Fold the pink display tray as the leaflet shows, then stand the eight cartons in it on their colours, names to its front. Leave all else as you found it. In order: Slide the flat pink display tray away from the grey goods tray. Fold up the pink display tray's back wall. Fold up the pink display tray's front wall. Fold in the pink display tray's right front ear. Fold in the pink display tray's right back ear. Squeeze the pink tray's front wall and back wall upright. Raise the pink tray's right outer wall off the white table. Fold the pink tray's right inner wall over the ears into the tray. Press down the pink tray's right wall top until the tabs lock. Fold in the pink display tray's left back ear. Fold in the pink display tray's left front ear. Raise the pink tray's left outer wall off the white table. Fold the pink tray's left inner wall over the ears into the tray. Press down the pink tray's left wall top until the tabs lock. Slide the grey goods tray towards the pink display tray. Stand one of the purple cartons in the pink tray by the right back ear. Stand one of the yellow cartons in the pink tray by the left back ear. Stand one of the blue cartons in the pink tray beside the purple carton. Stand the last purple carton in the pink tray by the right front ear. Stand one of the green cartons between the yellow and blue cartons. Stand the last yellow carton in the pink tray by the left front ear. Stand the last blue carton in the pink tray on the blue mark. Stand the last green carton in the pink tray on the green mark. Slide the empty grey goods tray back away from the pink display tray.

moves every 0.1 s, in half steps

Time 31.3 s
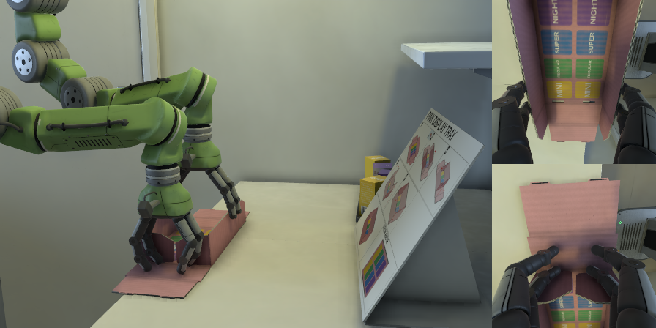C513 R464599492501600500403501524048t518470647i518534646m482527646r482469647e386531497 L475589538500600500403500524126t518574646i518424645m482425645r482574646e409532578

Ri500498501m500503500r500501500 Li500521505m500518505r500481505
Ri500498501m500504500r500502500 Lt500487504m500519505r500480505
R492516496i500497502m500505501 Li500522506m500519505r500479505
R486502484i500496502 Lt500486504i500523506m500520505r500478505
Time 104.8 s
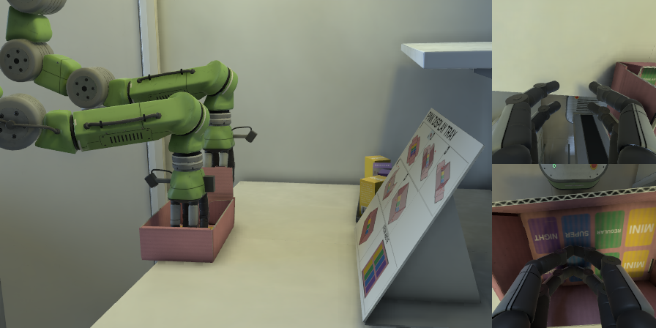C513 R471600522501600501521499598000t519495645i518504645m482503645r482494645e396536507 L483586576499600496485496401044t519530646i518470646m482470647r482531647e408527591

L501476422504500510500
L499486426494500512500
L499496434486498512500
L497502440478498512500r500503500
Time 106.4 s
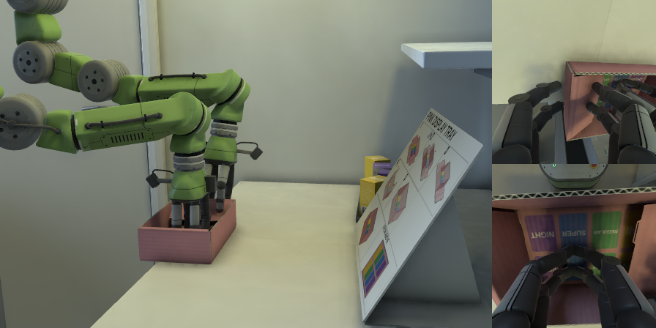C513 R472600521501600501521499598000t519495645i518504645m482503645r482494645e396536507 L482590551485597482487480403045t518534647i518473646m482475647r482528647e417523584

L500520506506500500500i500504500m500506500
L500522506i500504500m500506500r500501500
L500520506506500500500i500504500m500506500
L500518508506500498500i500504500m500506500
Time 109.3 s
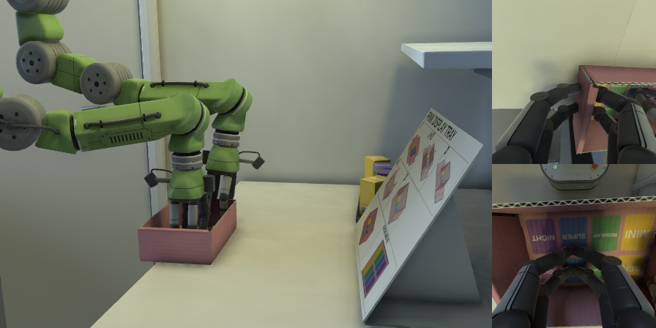C513 R471599521500600500521500598000t519491645i518505644m482505644r482492644e395536507 L483596555486598490486488402003t518523644i518504641m482503643r482521643e418524584

R496460500t500471502i500532502m500532502r500471502
R498454498m500527502r500475502 L498502496t500480492i500528478m500536469
R502454496 L502502494
R508454492 L512502490498500500500
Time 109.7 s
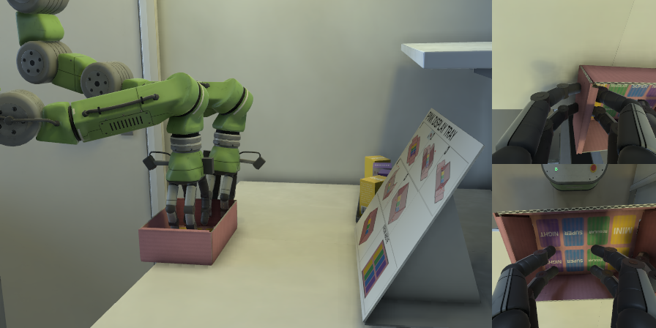C513 R471589521501600500521499598054t519464647i518535647m482535647r482465647e395534506 L483596554486598490486488402003t518523644i518504641m482503643r482521643e419524583

R514456490500502500500 L520502486498502502500
R514460494 L524502482498502504500
R510466498500502500500 L528502480498502504500
R502476506502500498500 L528502480498502504500
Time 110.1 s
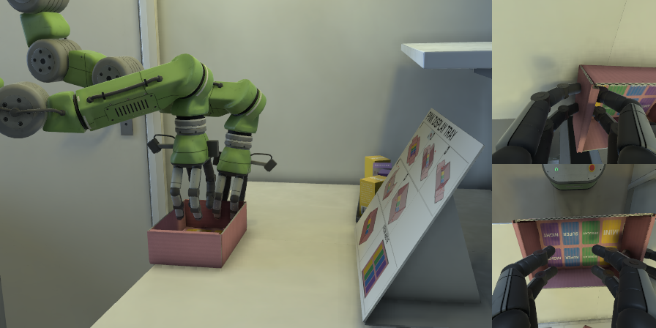C513 R474581520501600501523499597055t519464647i518535647m482536646r482464646e398530506 L489596550483598488485486402003t518523644i518504641m482503643r482522644e426521581

R498486514502500496500 L526502482498502502500
R496492518502500496500 L524502482498502502500
R496494522504500496500 L520502484498502504500
R498496526 L514502488
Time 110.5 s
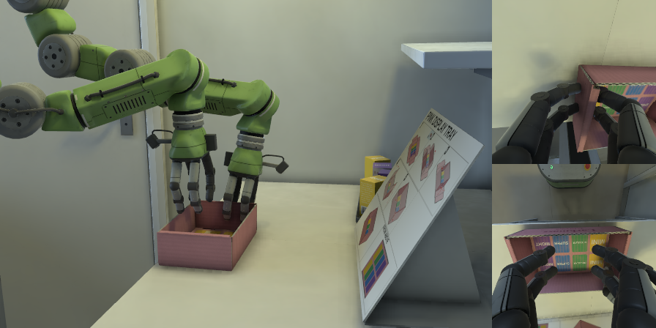C513 R474580523504600503522497597055t519464647i518535647m482536646r482464646e397531507 L494596547481597487484484403003t518523644i518504641m482503643r482522644e434517578

R500498528 L508502492
R501500532
R501500534
R503500532502500498500 Lt500479491i500527478m500535470r500464481
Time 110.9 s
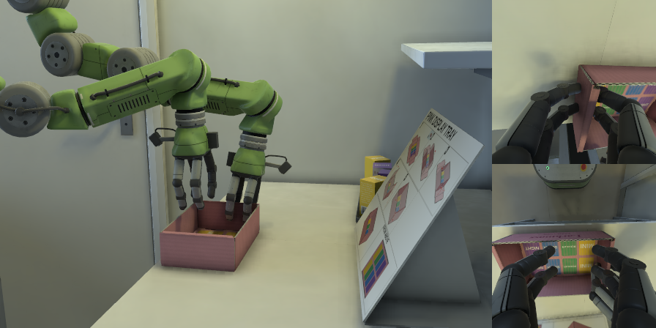C513 R474580530504600503523496597055t519464647i518535647m482536646r482464646e398530510 L496596546481597487484484403003t518523644i518504641m482503643r482522644e436516577

R507500530
R504502528500500500500
R504502528
R504504522
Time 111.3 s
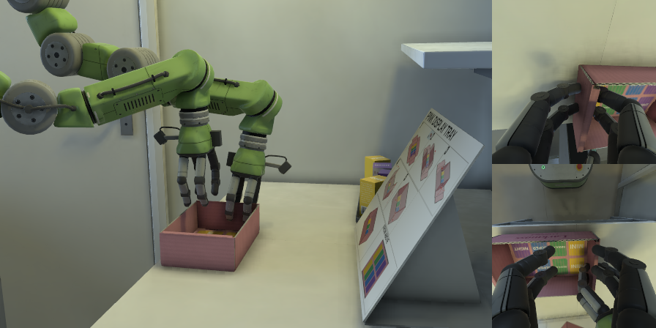C513 R476580537504600503523496597055t519464647i518535647m482536646r482464646e400530513 L496596546481597487484484403003t518523644i518504641m482503643r482522644e436516577

R502508514
hold
hold
hold
Li500526479r501464481
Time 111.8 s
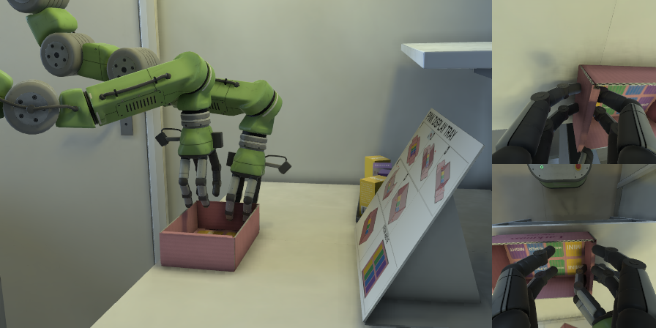C513 R476581538504600503523496597055t519464647i518535647m482536646r482464646e400530513 L496596546481597487484484403003t518523644i518504641m482503643r482522644e436516577

hold
R498500498
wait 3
R502502494e502488498 Le510484498
R502506492500498500500
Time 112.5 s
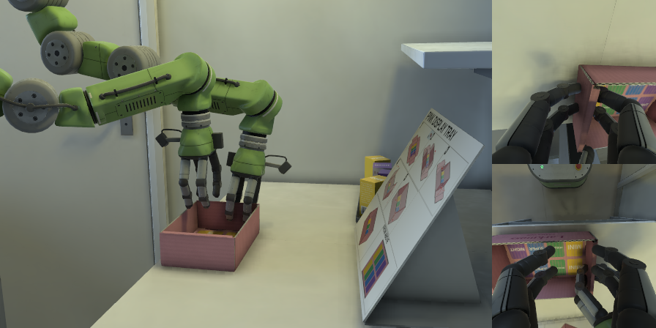C513 R477581538504600503522496597055t519464647i518535647m482536646r482464646e400529513 L496595546481597487484484403003t518523644i518504641m482503643r482522644e436515577

R502510494
R498514496 Li501526480m501534471r501464481
R500514498
R498516498
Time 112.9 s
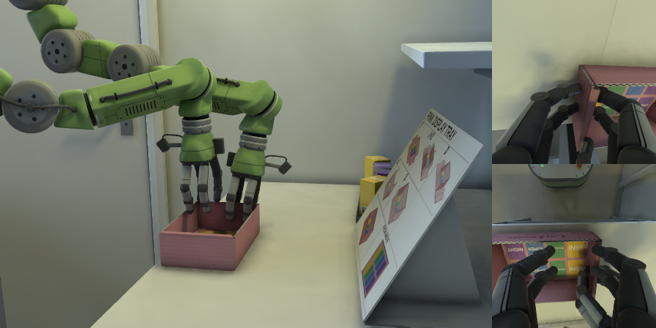C513 R477584537505600504522495598054t519464647i518534646m482535646r482464646e400529513 L496596546481597487484484403003t518523644i518504641m482503644r482522644e436514577

R498518500
R498522500i500503501
hold
R496512500i500506501m500504501
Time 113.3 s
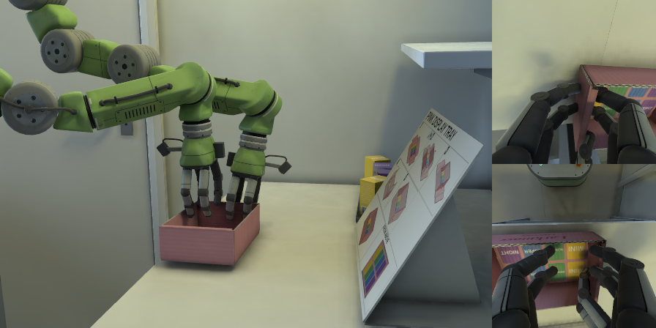C513 R477586537505600504522495597051t519464647i518532646m482532646r482464646e400530512 L496596547481597487484484403003t518523644i518504641m482502644r482521644e436514577

Ri500507501m500505501 Li501526480m501536470r501464481
Ri500508501m500506502
Ri500509502m500507502
Ri500509502
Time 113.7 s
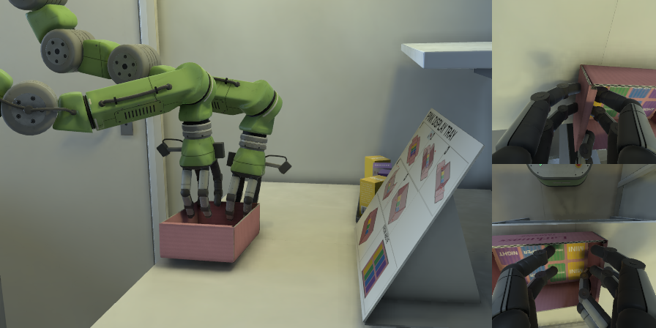C513 R477586537505600504522495597053t519464647i518533646m482534646r482464646e400530512 L496596547481597487484484403003t518523643i518504641m482502644r482521644e437514577

R496500498i500509501m500507501
R494486496i500508501m500506501 Li501526480m501537468r501465481
R496478500
R498474504
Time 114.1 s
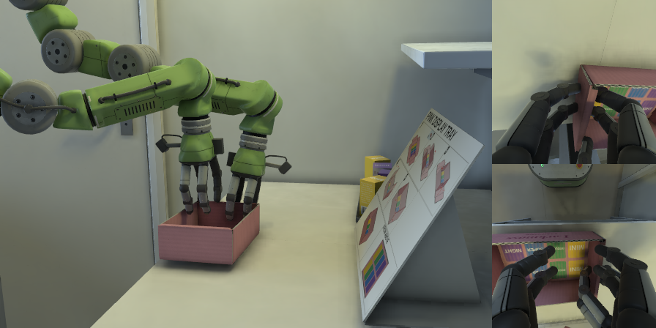C513 R477583537505600504522495598061t519464647i518541648m482540648r482464646e400529512 L496596546481597487483484403003t518523643i518504641m482502644r482521644e436514577

R500482506i500502500m500498499
R500490506i500496499m500496499
R500496504i500495499
Ri500495499
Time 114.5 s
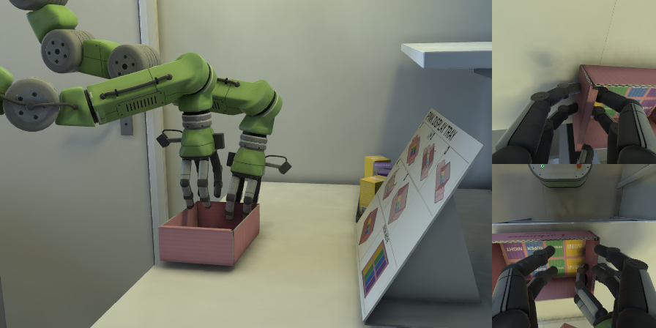C513 R477582538504600503522496598058t519464647i518538647m482537647r482464646e401528513 L496596546481597487484484403003t518523643i518504641m482502644r482521644e436514577

Li501525481m501536469r501465481
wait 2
R498500500 L496502500502500502500
R500502500 L496502500506500500500
R500506500 L496502498508500500500
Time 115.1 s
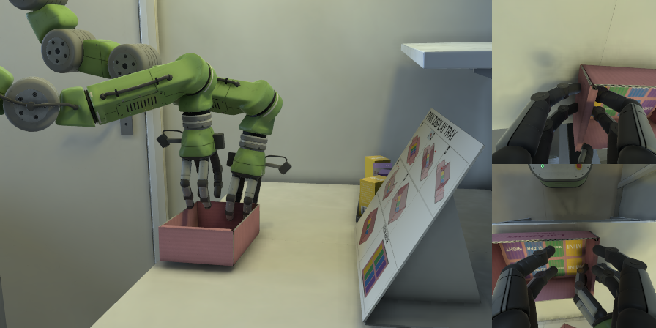C513 R477582538504600503522496598057t519464647i518537646m482537647r482464646e401528513 L496596546481598489483486402003t518523643i518504641m482502644r482521644e436514577

R500508500 L496502500508500500500
R498510498
R498512498
R498514500
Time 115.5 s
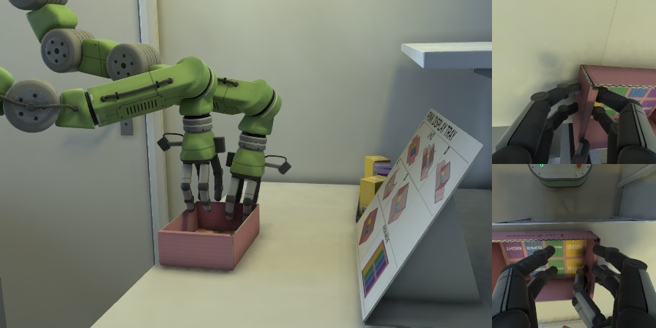C513 R477584538504600504522496598056t519464647i518536646m482537647r482464646e401529513 L496596546482598492483489402003t518523644i518504641m482502644r482521644e436514576

R498520500
R498524498 Li501525482m501536469r501465481
R498526496i500501502 Li501525482m501536468r501465480
R496526494i500502503 Li501524482m501536468r501465480
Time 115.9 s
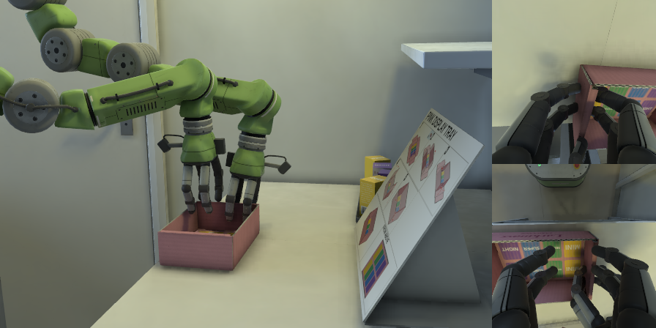C513 R477584538505600506521493597054t519464647i518534644m482536646r482464646e401529513 L495596546482598492483489402003t518523644i518504641m482502644r482521644e437514576

Ri500503504 Li501524482m501536468r501465480
Li501524483m501536469r501464481
Li501524483m501536469r501464481
Ri500504504 L500500500500500500500i501524483m501536469r501464480
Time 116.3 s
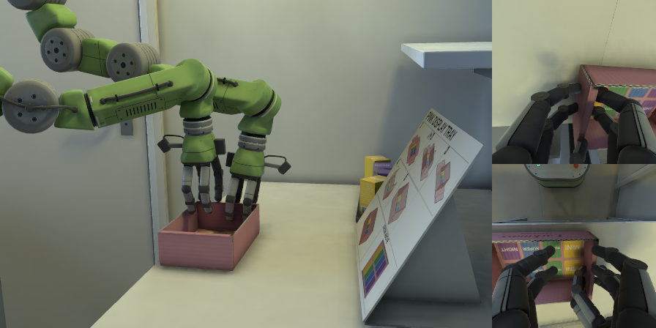C513 R477584538505600507521492597054t519464647i518534645m482536646r482464646e401529512 L495596546482598492483489402003t518523644i518504641m482502644r482521644e437514576

hold
Ri500505505
hold
R496526496 Li501523484m501535471r501466482
R496528496i500506504 Lt500490496i501512493m501519488r501482493
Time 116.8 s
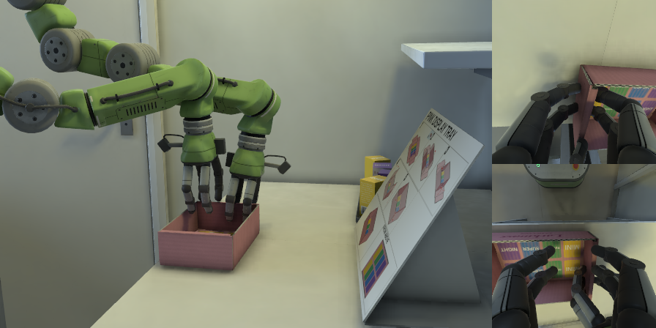C513 R477584538504600507521492597054t519464647i518534646m482536647r482464646e401529512 L496596546482598492483489402003t518523644i518504641m482502644r482521644e437514576

R496532496i500507504 Lt500501500i500501500m500501500r500499500
R496534494 Li500499500m500499500r500501500
R496534494i500508504 Lt500501500i500498500m500499500r500501500
Ri500509504 Lt500501500i500498500m500498500r500501500
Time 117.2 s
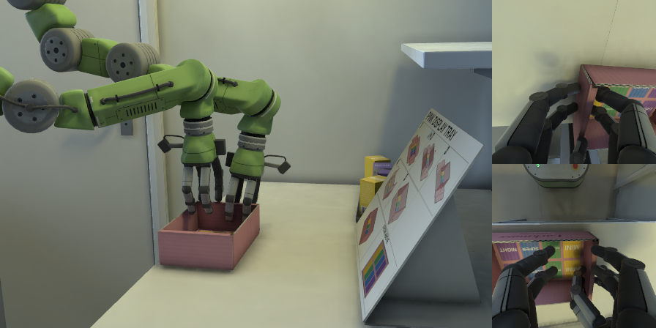C513 R477585538504600508521492597054t519464647i518534646m482536647r482464646e401529512 L495595546482598492483489402008t518526644i518502642m482500645r482524645e437514576

L498502500500500502500t500502500i500497500m500497500r500502500
Ri500510504 Lt500509502i500483503m500485501r500508501
Rm500499500 L500500500t500509502i500474504m500477501r500508501
R496532496i500510504 L502498500t500506502i500474504m500476501r500506501
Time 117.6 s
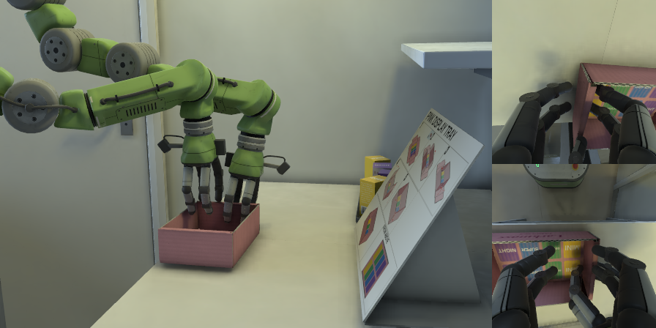C513 R477585538504600508521491597057t519464647i518537646m482537647r482464646e401529512 L495596546481598492483489402034t518534646i518484645m482484646r482530646e437514576

Lt500501501i500482502m500482501r500501501
Lt500498501i500491501r500498501
Ri500487502 Lt500497500
Ri500480501 Lt500496500
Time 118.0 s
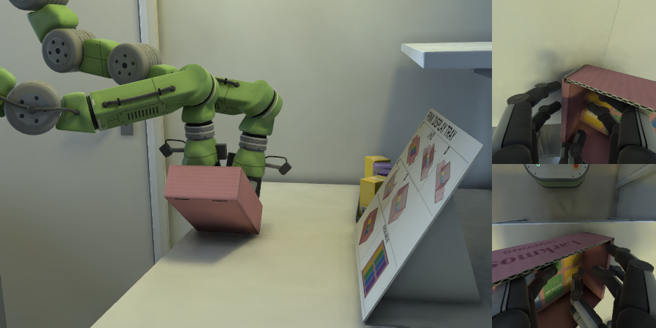C513 R478587539504600506521493597076t519465647i518557648m482536647r482464646e401530513 L496596546481598492484489402045t518532647i518472646m482471647r482530647e437514576

Rt500507499i500495501m500490499r500509499 Lt500496500
Ri500495500m500490498
Rt500506499 L494498498i500499500
hold
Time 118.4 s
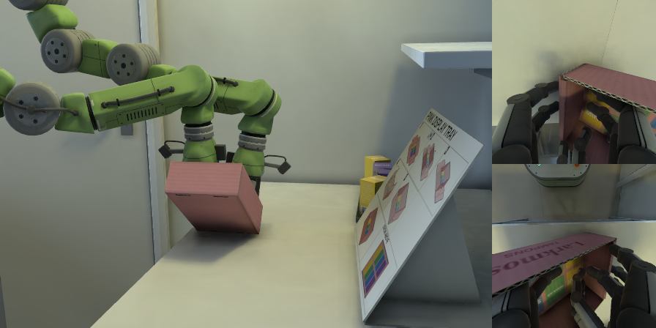C513 R478588538504600505522494597073t519472645i518561647m482527645r482472646e401530513 L495595546481598492483489402042t518529647i518471646m482471647r482529647e436514576

Rm500499500 L494498500
hold
L498498500
hold
R494504494t500498500i500492501m500501500
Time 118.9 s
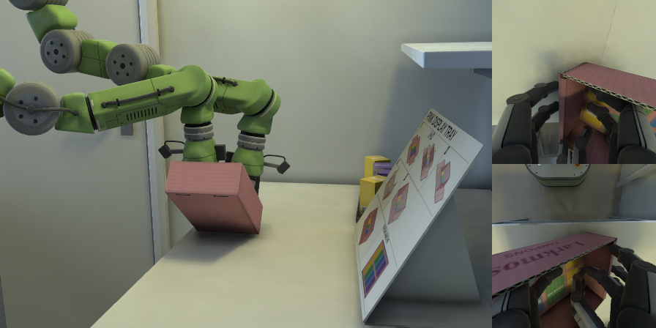C513 R478588538505600505522494597073t519473645i518561647m482526645r482473645e401530513 L495595546481598492483489402042t518529647i518471646m482471647r482529647e436514576

R494502494t500497500i500494501m500503500r500498500
R496498494t500496501i500497501m500504501r500496501
R496496496i500498501m500505501r500495501
R496494496t500498501i500499501
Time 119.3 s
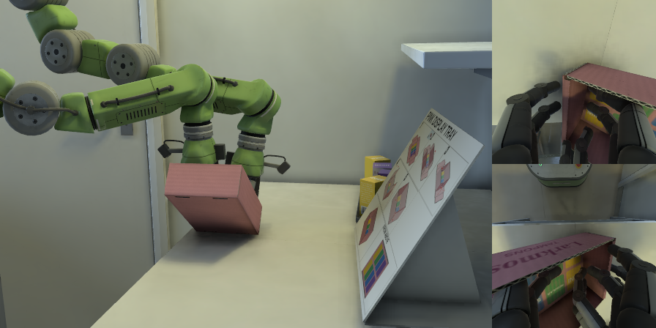C513 R477587537504600504522495597075t519469646i518560647m482530646r482470646e400530513 L495595546481598492484489402042t518529647i518471646m482471647r482529647e436514576

R496494496i500497501m500501500r500499500
R496494496t500504499i500493501m500495499r500505499
R498494498t500504499
R498494498
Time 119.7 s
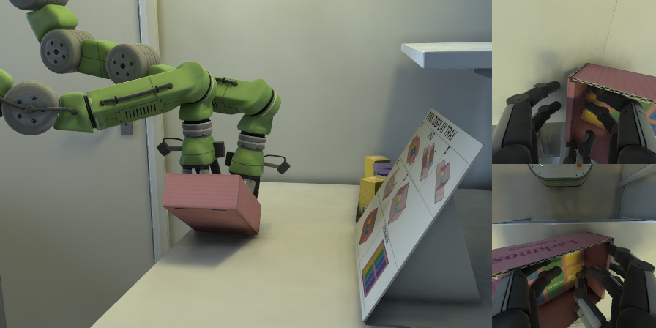C513 R477586537504600504522495598071t519470646i518557648m482529646r482471646e400530512 L495595546481598492483489402042t518529647i518471646m482471647r482529647e436514576

R498496498i500490500m500497500r500503499
R498496496t500492501i500479498m500509501r500491501
R498496496i500477497 L498498498
Ri500478497m500509501
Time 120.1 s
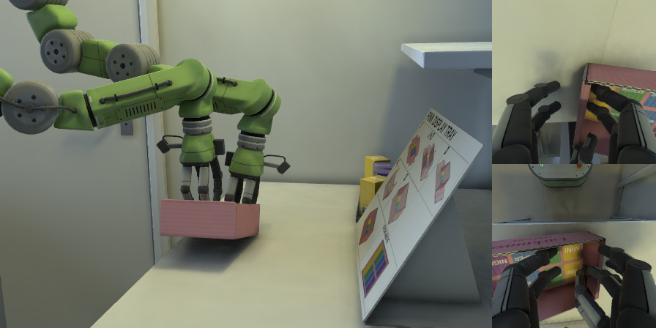C513 R477584536504600504522495598058t519466646i518540646m482532646r482468646e400529512 L495595546481598492483489402043t518530647i518471646m482471647r482529647e436514576

Rt500498500i500485497
R498502500i500494499
Ri500500501
R498498500500500500500i500507502m500502501
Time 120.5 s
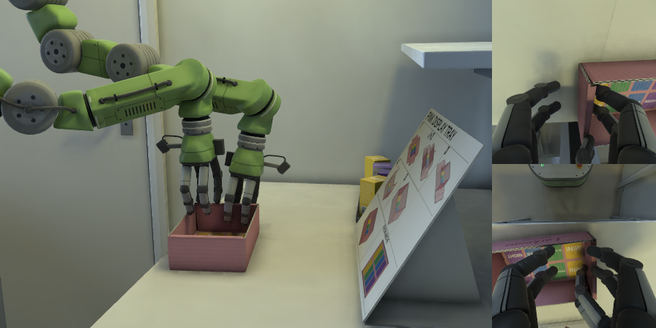C513 R477584536505600504522495598047t519464646i518527644m482534646r482464646e400529512 L495595546481598492483489402042t518529647i518471646m482471647r482529647e436514576

Ri500509502m500503501
hold
R498500500i500506501
Ri500505501
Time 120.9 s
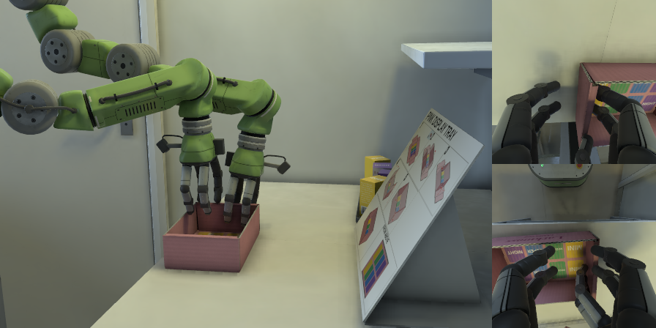C513 R477584536504600504522495597053t519464646i518534646m482537647r482464646e400529512 L495595546481598492484489402042t518529647i518471646m482471647r482529647e436514576

hold
R496498498i500505501 L498500498
R496496496m500499500 L496500494
Ri500503501 L496500494
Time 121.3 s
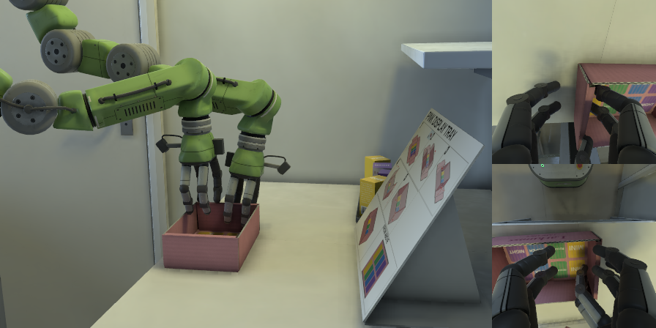C513 R477584536504600504522495598057t519464646i518537647m482537647r482464646e400529512 L495595545481598492483489402042t518529647i518471646m482471647r482529647e436514575

R498494498i500499500 L496500496e502504496
R496494498 L496498496e502508498
R498494498e502500500 Le502510498
Re504492502
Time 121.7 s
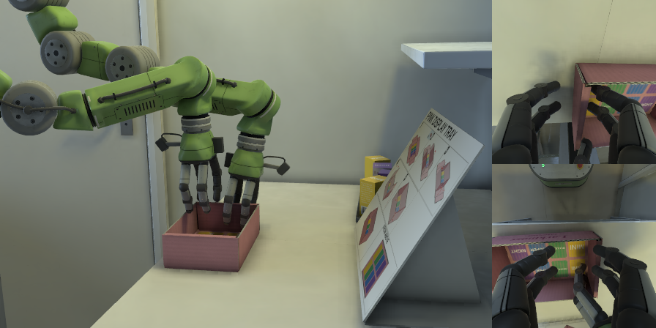C513 R477583535504600504522495598057t519464646i518537647m482537647r482464646e400530512 L495596545481598492483489402042t518529647i518471646m482471647r482529647e436515575

Ri500499500 L498498500
hold
hold
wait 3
L498500502
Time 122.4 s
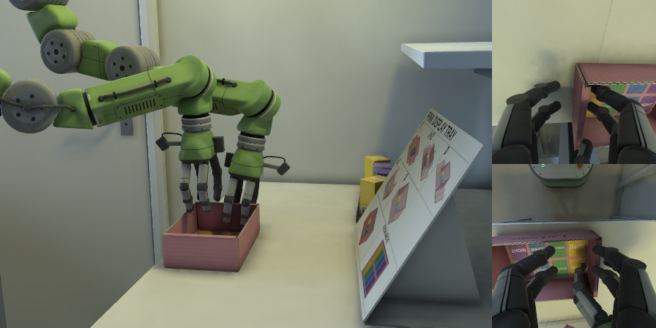C513 R477583535504600504522495597056t519464646i518536647m482537647r482464646e400529512 L495595545481598492484489402042t518529647i518471646m482471647r482529647e436515575

hold
hold
hold
R492486480 Lt500506500i500494500m500494500r500505500
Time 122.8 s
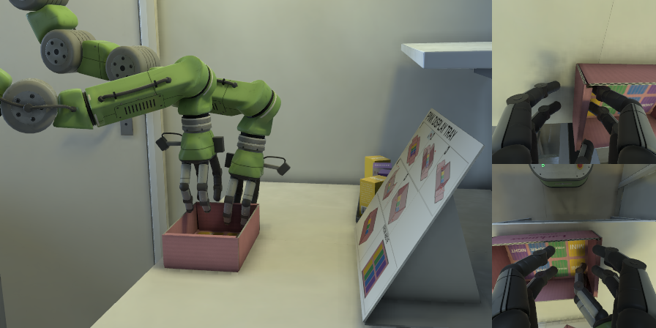C513 R477583535504600504522495598056t519464646i518536647m482537647r482464646e400529512 L495596545481598492484489402042t518529647i518471646m482471647r482529647e436515575

R483472458 L496494500t500511500i500489500m500489500r500511500
R477468432 L496478498t500516500i500484500m500484500r500516500
R470472410502500498500 L496458496502500498500t500517500i500482500m500482500r500518500e494496500
R468482397504500496500 L492440496504502492500t500518500i500481500m500481500r500519500
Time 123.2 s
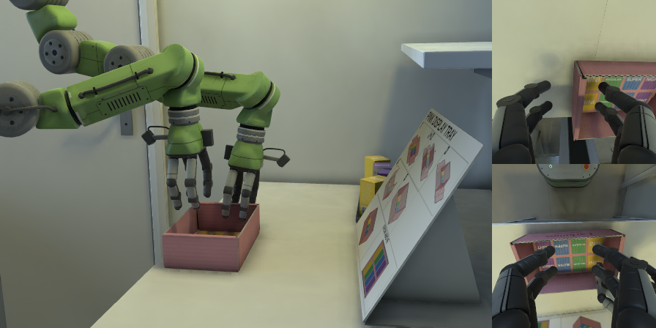C513 R472577519506600505522493597056t519464646i518536647m482537647r482464646e394529506 L495590544482598493483490402078t518547647i518454647m482454647r482546647e434515575

R466494389506500496500 L486430496504502486500t500516500i500482500m500482500r500518500
R464500387506500496500 L480424496506502480500t500511500
R464500389506500494500 L480424494508502480500
R466500391506500494500 L482438494508502484500
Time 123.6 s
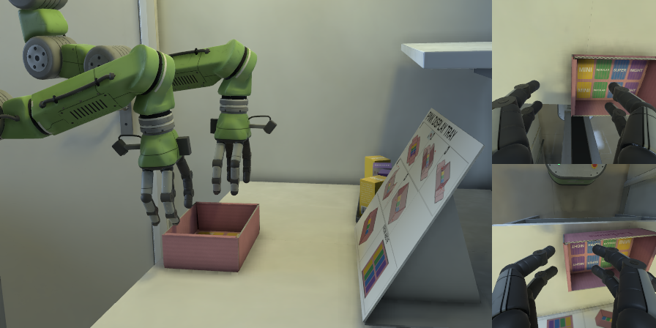C513 R466576498510599510521488597056t519464646i518536647m482537647r482464646e384532497 L492576544495600496481496402105t518561647i518439647m482439647r482561647e424515576

R466502389506500496500 L488454494508500490500
R466502389506500496500 L494478496
R468500389504502494500 L498492498502500500500
R466500391504502494500
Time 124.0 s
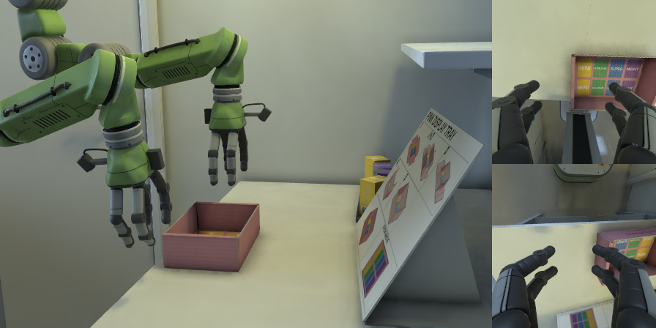C513 R458577471515598516521481596056t519464646i518536647m482537647r482464646e379533491 L491570543500600500481500402106t518561647i518439647m482439647r482561647e421513576

R466500391506500496500
R466500391506500496500
R466500391504500494500
R466500395504500494500
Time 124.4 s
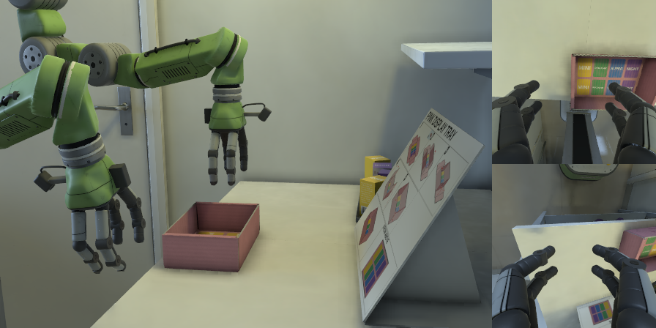C513 R451577447519596521519476595056t519464646i518536647m482537647r482464646e380531482 L490570543500600500481500402106t518561647i518439647m482439647r482561647e421513576

R468500403504500496500
R477498424504500498500
R483498448502500498500
R490498476
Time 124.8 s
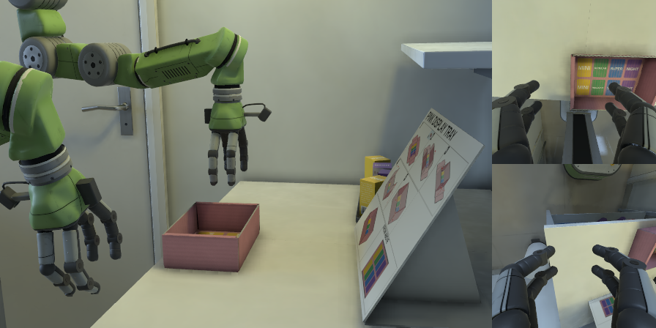C513 R447577431521595524519472594056t519464646i518536647m482537647r482464646e381529473 L491570543500600500481500402106t518561647i518439647m482439647r482561647e421513576

hold
hold
hold
R500498502
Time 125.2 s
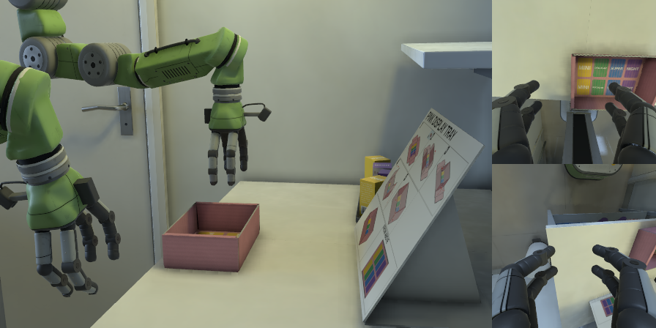C513 R446577432521595524519473594056t519464646i518536647m482537647r482464646e381529473 L490570543500600500481500402106t518561647i518439647m482439647r482561647e421513576

hold
L500500502
hold
hold
hold
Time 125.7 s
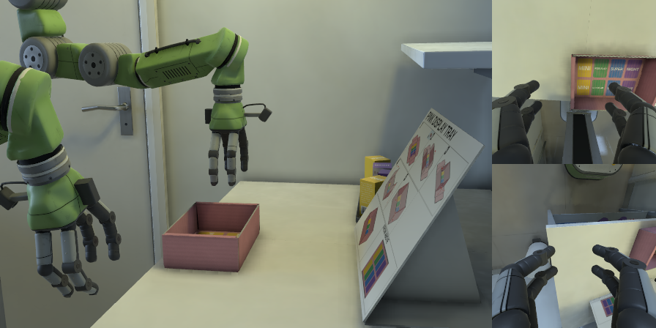C513 R447577431521595523519473594056t519464646i518536647m482537647r482464646e381529473 L491570543500600500481500402106t518561647i518439647m482439647r482561647e421513576

B502502500
B509510499
B518520499
B527530498
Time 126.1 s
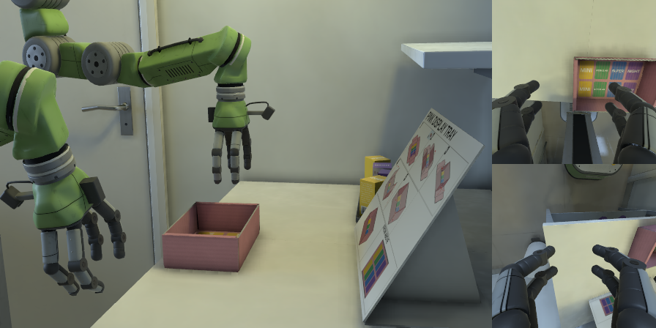C513 R450577433521595524519472594056t519464646i518536647m482537647r482464646e386529476 L494569545500600501480501402106t518561647i518439647m482439647r482561647e426513579

B535538498
B540543498
B541545498
B540544498
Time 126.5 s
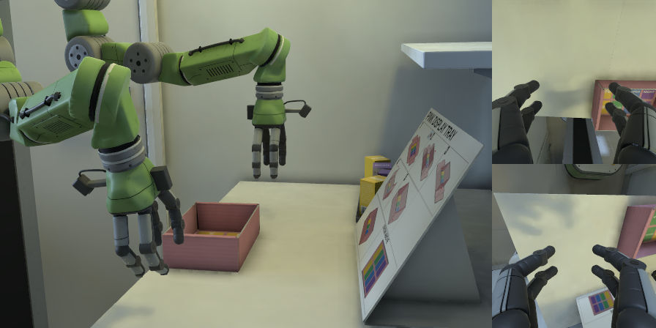C513 R468577446521595523520473594056t519464646i518536647m482537647r482464646e405529489 L513570557500600500480500402106t518561647i518439647m482439647r482561647e446513592

B537540497
B531534498
B523526499
B515516499
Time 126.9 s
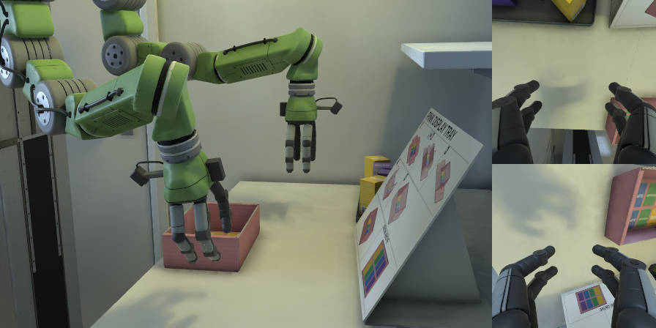C513 R487577459521595523520473594056t519464646i518536647m482537647r482464646e421529501 L532570570499600500479500402106t518561647i518439647m482439647r482561647e462513603

hold
hold
hold
hold
